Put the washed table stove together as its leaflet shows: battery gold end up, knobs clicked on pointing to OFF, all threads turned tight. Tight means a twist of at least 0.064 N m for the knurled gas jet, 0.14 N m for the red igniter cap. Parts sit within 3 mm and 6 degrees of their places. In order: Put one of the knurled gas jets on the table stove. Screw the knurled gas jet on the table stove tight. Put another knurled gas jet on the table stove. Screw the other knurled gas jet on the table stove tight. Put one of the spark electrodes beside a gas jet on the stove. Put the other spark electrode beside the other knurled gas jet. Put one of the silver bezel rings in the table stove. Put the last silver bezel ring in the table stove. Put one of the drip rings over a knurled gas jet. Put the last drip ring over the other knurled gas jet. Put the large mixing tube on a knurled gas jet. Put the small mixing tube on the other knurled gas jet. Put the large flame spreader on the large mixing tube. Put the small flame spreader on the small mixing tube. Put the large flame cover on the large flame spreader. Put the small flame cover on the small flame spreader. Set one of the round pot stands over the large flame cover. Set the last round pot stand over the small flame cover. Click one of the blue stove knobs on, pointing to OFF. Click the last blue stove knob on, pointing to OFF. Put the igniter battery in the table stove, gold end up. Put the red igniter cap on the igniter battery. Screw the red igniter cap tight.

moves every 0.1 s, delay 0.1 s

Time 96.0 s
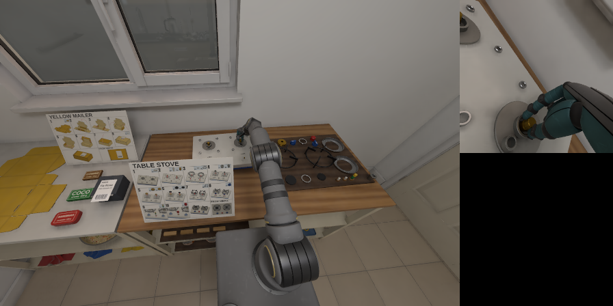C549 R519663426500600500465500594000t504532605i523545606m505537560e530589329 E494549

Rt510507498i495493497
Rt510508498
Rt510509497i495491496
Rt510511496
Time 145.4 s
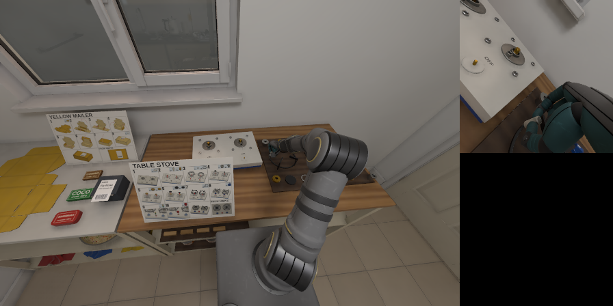C549 R556655391499600504474496597001t515528590i516546591m506537553e556558305 E494549

R431500518500488501500
R431499518500487500500
R432500518500487500500
R431499518500488500500
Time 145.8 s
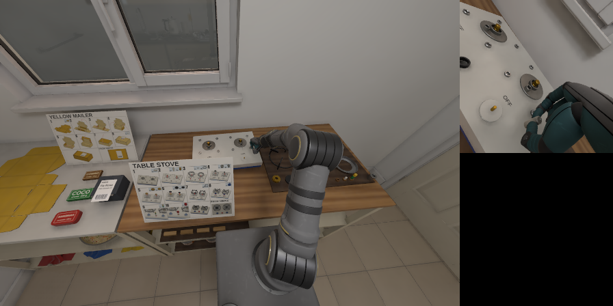C549 R532655397498600503461496592001t515528590i516546591m506537553e548561310 E494549

R432499519501488500500
R431499519501488500500
R432500518501488500500
R431500518500488501500
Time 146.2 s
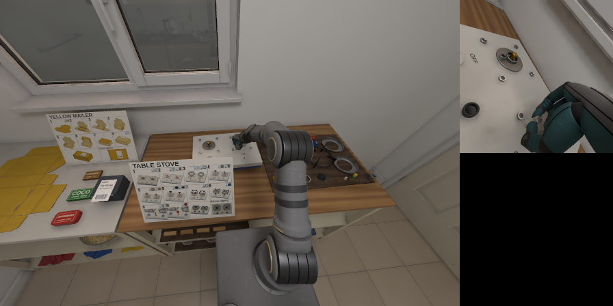C549 R509655403498600503448496585001t515528590i516546591m506537553e537566316 E494549

R432500518500488501500
R433500518500488501500
R437505517501488500500
R445511514501490500500
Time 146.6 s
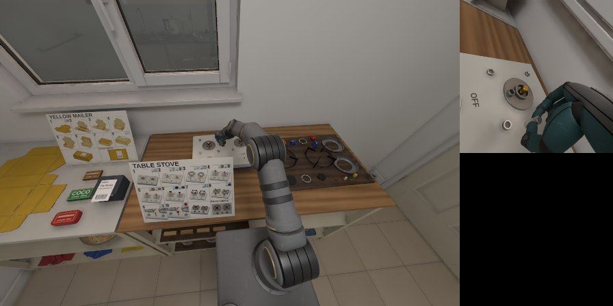C549 R486655409497600502436496577001t515528590i516546591m506537553e525575321 E494549

R463518510501493500500
R481520505
R495515502
hold
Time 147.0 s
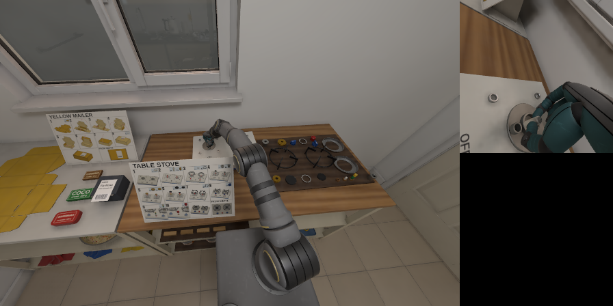C549 R471660413498600502429497570001t515528590i516546591m506537553e518588325 E494549

hold
hold
hold
hold
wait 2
